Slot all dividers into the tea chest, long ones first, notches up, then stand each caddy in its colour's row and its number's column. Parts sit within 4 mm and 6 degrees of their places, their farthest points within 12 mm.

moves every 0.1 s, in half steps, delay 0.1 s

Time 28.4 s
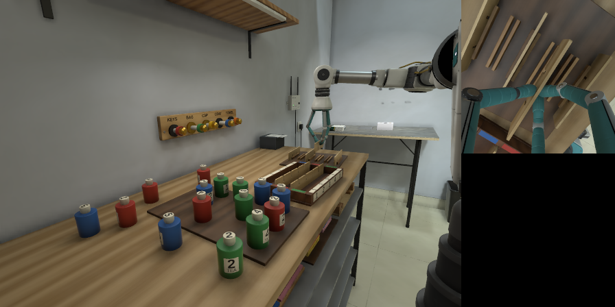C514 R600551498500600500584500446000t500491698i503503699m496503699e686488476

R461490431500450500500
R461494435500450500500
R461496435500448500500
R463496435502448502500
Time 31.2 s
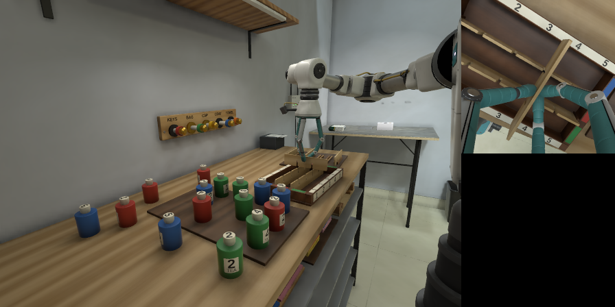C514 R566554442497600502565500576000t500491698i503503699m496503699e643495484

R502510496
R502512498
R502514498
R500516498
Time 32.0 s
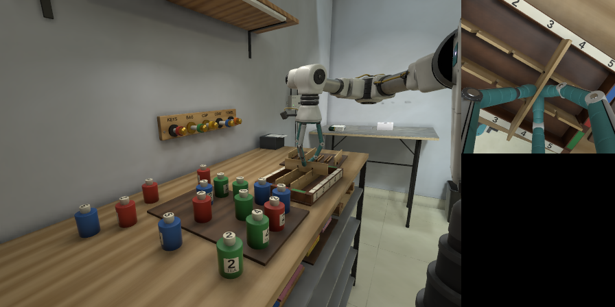C514 R566558442498600502565500576000t500492698i503503699m496503699e643497484

hold
hold
hold
hold
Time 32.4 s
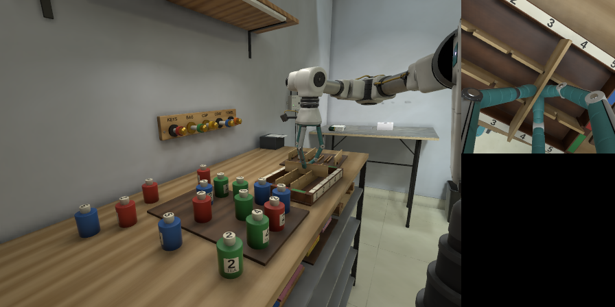C514 R566560442498600502565500576000t500492698i503503699m496503699e644498484

R498506496502500500500
R498514496
R498520496502500502500
R500522498502500502500
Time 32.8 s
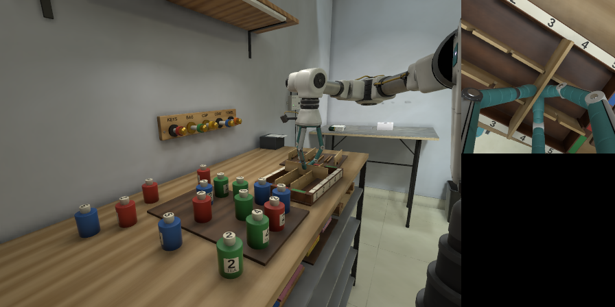C514 R566561441498600503565499576000t500492698i503503699m496503699e644498484

R500524498504500502500
R500524498
R500520498
hold
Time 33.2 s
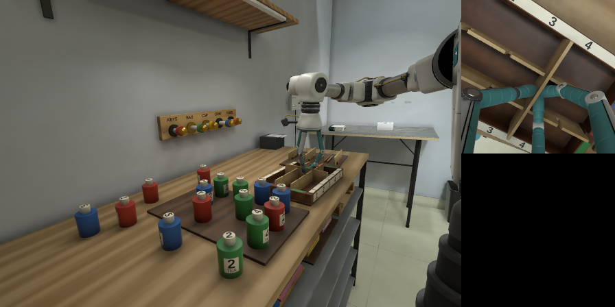C514 R566565442497600504565499576000t500492698i503503699m496503699e644499484

R500506498
hold
hold
R500502498t500510496i486492494m513492494
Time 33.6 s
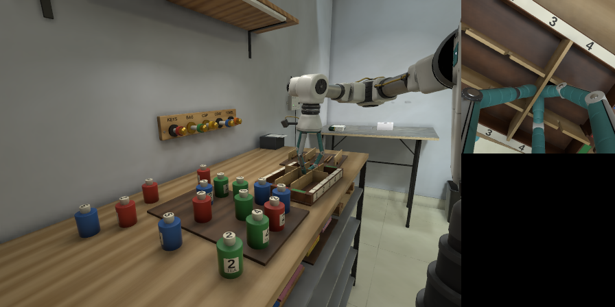C514 R566565442496600505565499576000t500492698i503503699m496503699e644500484

R500498498t500499500i500500501m500500501
R500496498i501500500m499500500
R500490498
R502470498t500500499i500500499m500500499
R508450505500502502500t500499499i501500499m499500499e516472503
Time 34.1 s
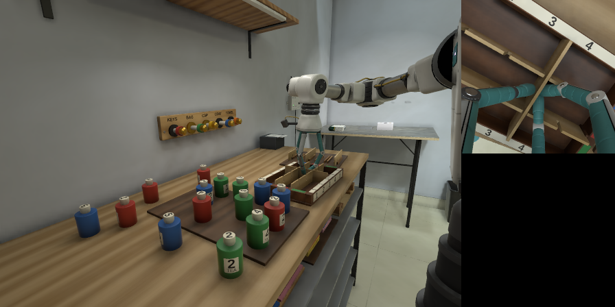C514 R566565442497600505565499576004t500489699i505504700m494504700e644500484

R526436522500506502500t500493500i508504500m493504500
R547436542500512500500t500491501i509504500m492504500
R560450553500524500500t500494501
R562468555498536500500t500500501
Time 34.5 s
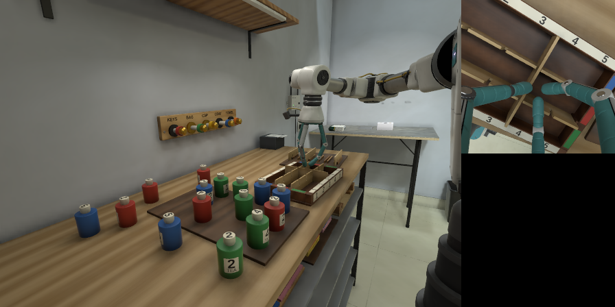C514 R569557445496600505567499574018t500482699i512507699m488507699e649495484

R558484553498546500500t500503500
R556492551498552500500t500502500
R554494548498554500500
R554496548498554500500
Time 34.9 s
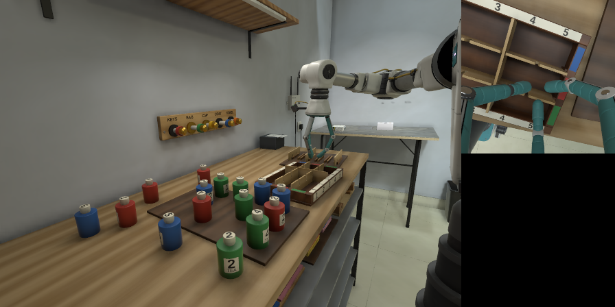C514 R579553453497600504581500558021t500483699i514508699m486508699e662493483

R554496548498552500500
R554496548498552500500
R554496548498552500500
R554496550498554498500
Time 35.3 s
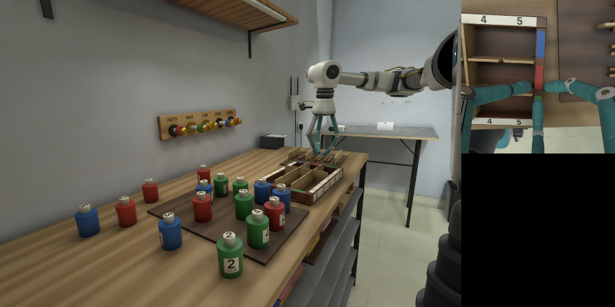C514 R587553461498600504595501533021t500483699i514508699m486508699e674491480

R554496550498554498500
R554496550498554500500
R556496549498552500500
R556496549498552500500
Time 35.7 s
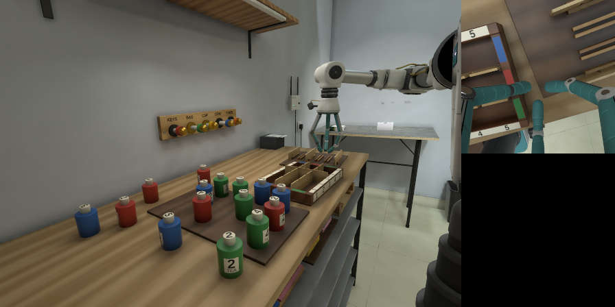C514 R596553470499600503600501504021t500483699i514508699m486508699e684489477

R554496548498552500500
R554496550500554500500
R554496550500554500500
R556496551498554500500
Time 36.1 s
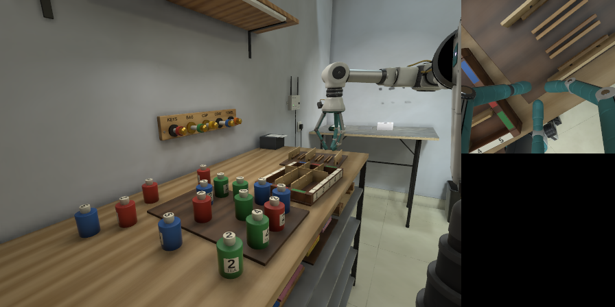C514 R604553478499600501597501476021t500483699i514508699m486508699e693487472

R558500553498552500500
R560504555498548500500
R558512551500534500500
R549520542
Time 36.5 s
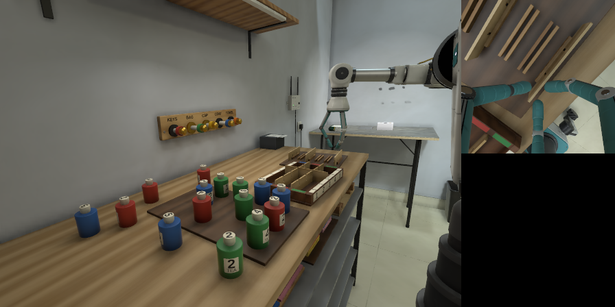C514 R613553486500600500586501449021t500483699i514508699m486508699e700485467

R534518529
R517510513500502498500
hold
hold
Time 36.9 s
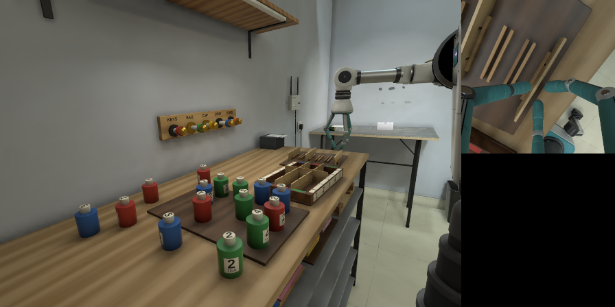C514 R620556492500600500582500442021t500483699i514508699m486508699e705483464

hold
R500518496
R498536496t500502500i498499500m502499500
R500550496t500504500i496498500m504498500
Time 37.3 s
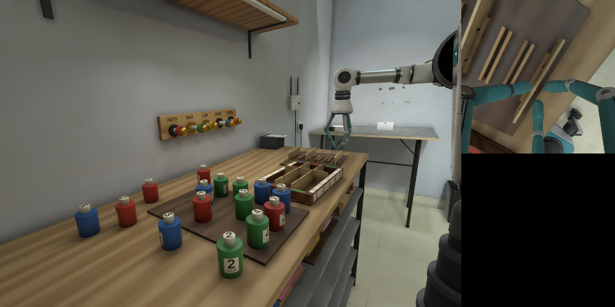C514 R620556492500600500582500442021t500483699i514508699m486508699e704483465

R498546498
R500532498t500504500i496498500m504498500
Rt500504500i496498500m504498500
Rt500504500i497498500
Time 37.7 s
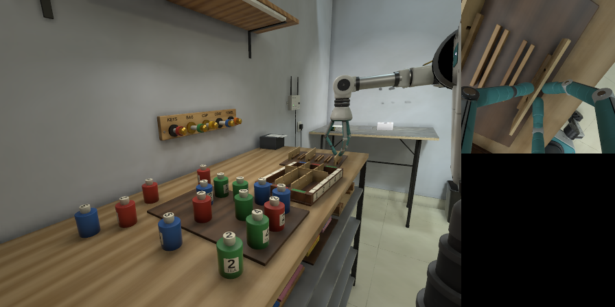C514 R620564492501600500582500442012t500487699i510506699m490506699e704484465

Rt500504500i496498500m504498500
Rt500499500i496497500m504497500
Ri501500500
Rm504497500
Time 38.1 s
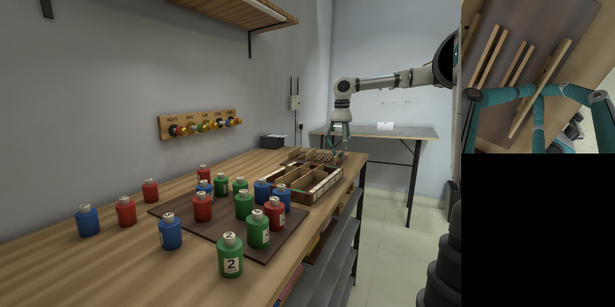C514 R620565492500600500582500442004t500490700i506505700m494505700e704484465

R500494498t500510497i490494496m509494496
R500484498t500518493i479488490m518489490
R500468498t500523491i472484486m525485485
R500452496
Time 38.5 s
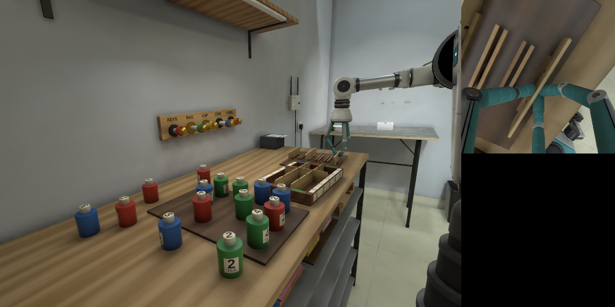C514 R620564492500600500582500442000t500491699i505503699m496503699e704484465

R500446496
R500456496
hold
hold
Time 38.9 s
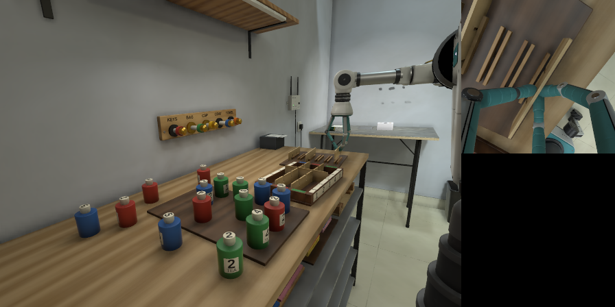C514 R620557492500600500582500442000t500492698i504503698m497503699e704483465

R498494498
hold
hold
hold
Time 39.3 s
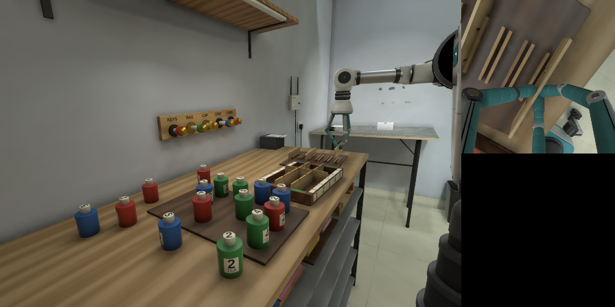C514 R620556492500600500582500442000t500492698i504503698m497503699e704483465

hold
R491480489
R482466478500498502500
R465458465500488502500
R455464454502476500500
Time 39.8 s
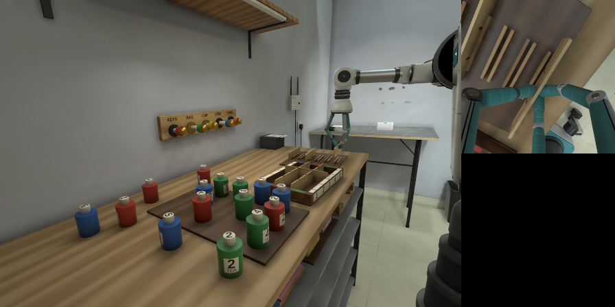C514 R619554491500600500582500443000t500492698i504503698m497503699e704483465

R452476452502464500500
R452486452500454500500
R455490456500450500500
R457494456500450500500
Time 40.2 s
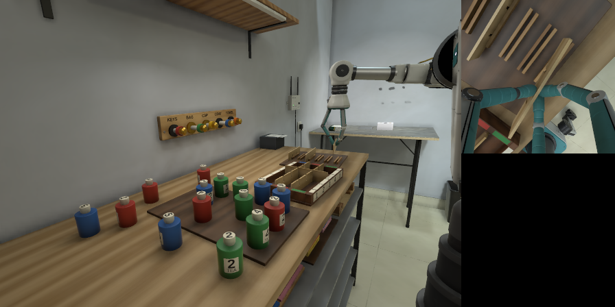C514 R612550485500600501590501456000t500492698i504503698m497503699e699485468

R457494456500450500500e470506520
R455496456500450500500e464502521
R455496456500448500500
R457496458500448500500
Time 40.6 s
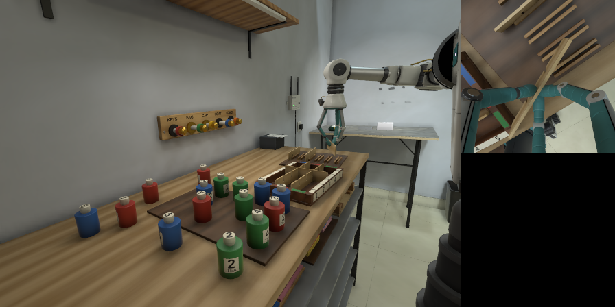C514 R605549478500600500598501482000t500492698i504503698m497503699e693486472

R457496458500450502500
R457496456502450502500
R457494456502450502500
R457494456502448500500
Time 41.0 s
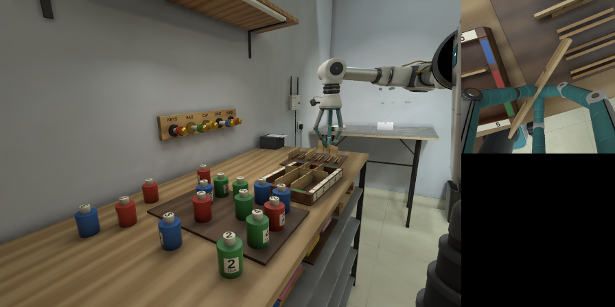C514 R598549472499600500600501510000t500492698i504503698m497503699e687487476

R457496456500450500500
R457496456500450500500
R455496456500450500500
R457496458500450500500
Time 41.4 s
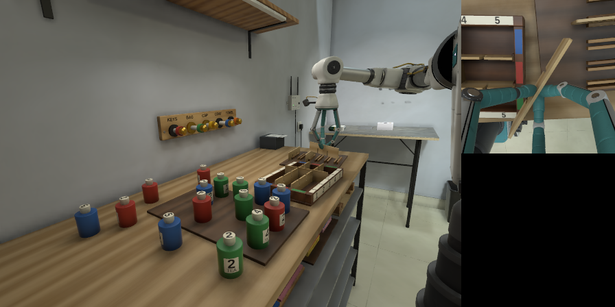C514 R591549466499600501593501536000t500492698i504503698m497503699e679489479

R457496458500448500500
R457498456500450502500
R452502452502452502500
R448508450502458502500
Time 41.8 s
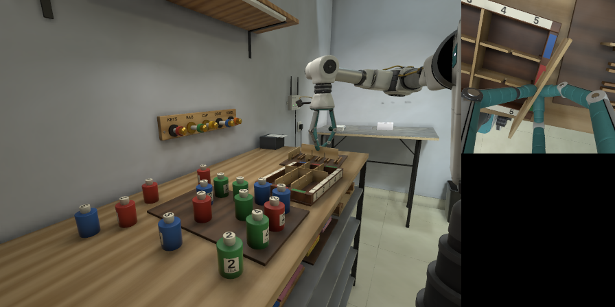C514 R585549460499600500580501560000t500492698i504503698m497503699e670490482

R452518452502470500500
R459526461
R474524472
hold
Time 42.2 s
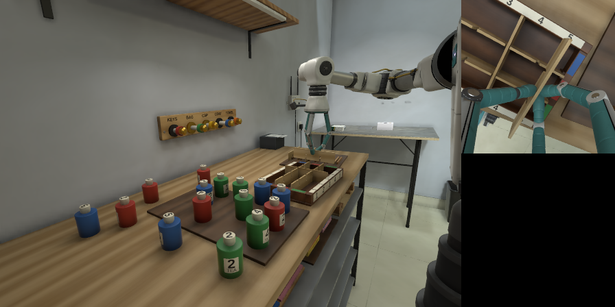C514 R577551453498600501567500574000t500492698i504503698m497503699e660493484

hold
hold
hold
R500504498498500500500
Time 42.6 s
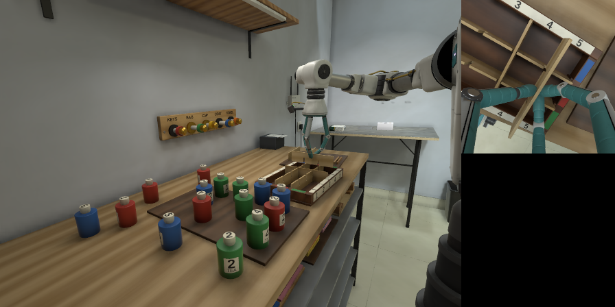C514 R575553451498600501566501575000t500492698i504503698m497503699e657494484

R500510500498500498500
R500516500
R500518498
R500518496
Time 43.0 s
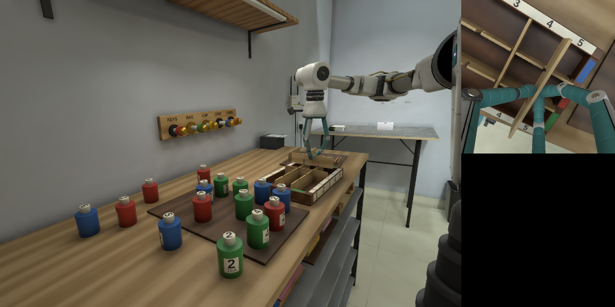C514 R575555452499600500566501575000t500492698i504503698m497503699e658495484

R500516496
R500518498
R500520498
R500522498
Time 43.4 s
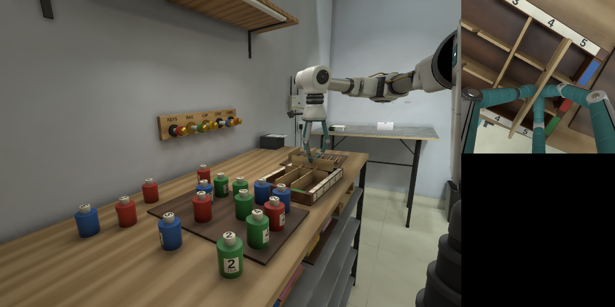C514 R575558451499600500566501575000t500492698i504503698m497503699e658496484

R500524498
R500526498
R498526498
R500526496e510502499
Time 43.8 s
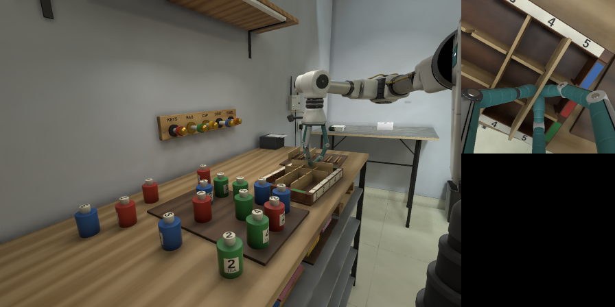C514 R575562451499600500566501575000t500492698i504503698m497503699e658497483

R500522498
R500516498
hold
hold
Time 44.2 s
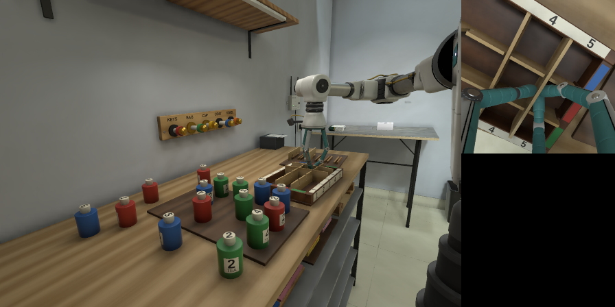C514 R575565451499600500566501575000t500492698i504503698m497503699e658497483

hold
R500500498t500515494i481488490m519488490
Rt500505498i493496497m506496497
R500496498t500499500i501500500m499500500
R500492498
R502472500t500499500i501500500m499500500
R504450506i501500500m499500500
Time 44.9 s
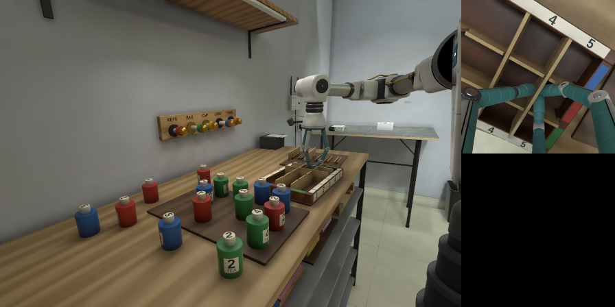C514 R575565452499600500566501575004t500489699i506504699m495504699e659497483

R510436527500504500500t500496500i504502500m496502500
R518436550500510500500t500493500i507504500m492504500
R523450562500522500500
R523466566500536500500t500498500i504502500m495502500
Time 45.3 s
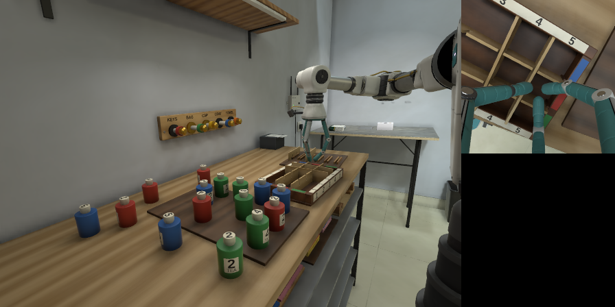C514 R577556456499600500568501573016t500483699i511507699m489507699e661494483

R521482562500546500500
R520492558500550500500t500501500
R520496556500552500500t500501501i501500501
R520496556500552498500t500500501
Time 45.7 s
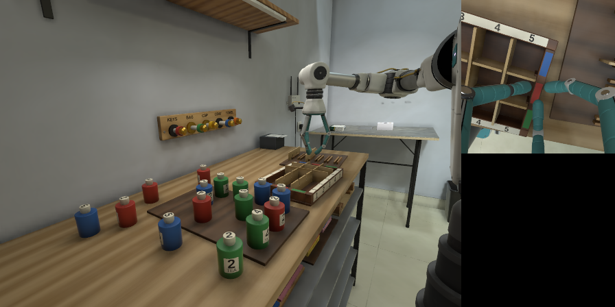C514 R580553466499600500583501555021t500483699i514508699m486508699e667492482

R520496556500554498500
R520496556500552498500
R520496556500552500500
R520496556502552500500
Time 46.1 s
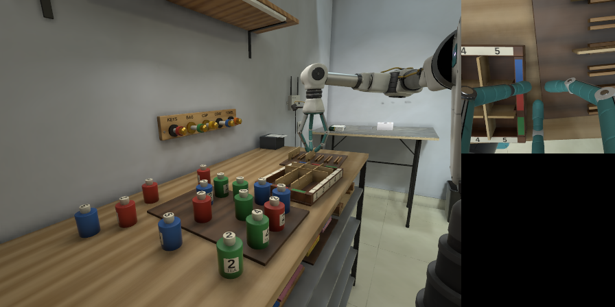C514 R583553476500600499596501529021t500483700i515509700m486508699e671492481

R520496556502552500500
R520498556502554500500
R520498556500552500500
R520498556500552500500
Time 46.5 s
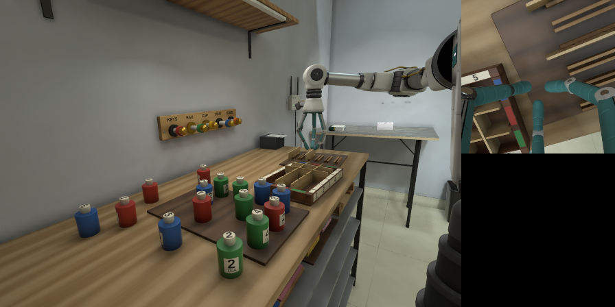C514 R586553485499600500600501501021t500483700i515508700m486508699e675491480

R520496556500552500500
R520496556500552498500
R520496556500554498500e510492497
R520498556500552498500
